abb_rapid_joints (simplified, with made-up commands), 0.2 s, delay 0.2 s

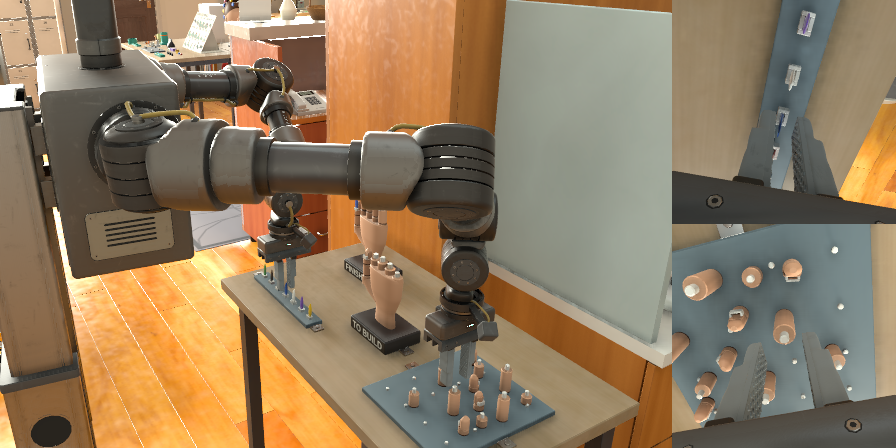R joints 95 37 -126 96 -56 1 50, 518 -325 90, 0 0 -100, -99 -14 0, 30. L joints 86 21 -125 116 -58 -18 99, 390 176 46, 0 0 -100, -99 -13 0, 15. Torso joints 791. Base. Camera -26 -1089 749, 36 85 -39, 92 -40 -1
T_ROB_R: MoveAbsJ [94.7,37.3,-126.4,95.9,-56.4,0.6,49.8], v10, fine, tool0;
T_ROB_R: g_MoveTo 30.0;
T_ROB_L: MoveAbsJ [86.2,21.0,-125.2,116.5,-57.8,-18.4,98.6], v10, fine, tool0;
T_ROB_L: g_MoveTo 15.0;
Set_torso [791.1];
Set_base [0.0,0.0,0.0];

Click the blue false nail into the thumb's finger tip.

T_ROB_R: MoveAbsJ [94.7,37.3,-126.4,96.0,-56.4,0.5,49.8], v10, fine, tool0;
T_ROB_L: MoveAbsJ [86.2,21.0,-125.2,116.8,-57.8,-19.1,98.9], v10, fine, tool0;
T_ROB_L: g_MoveTo 12.0;
Set_base [0.1,0.0,0.0];
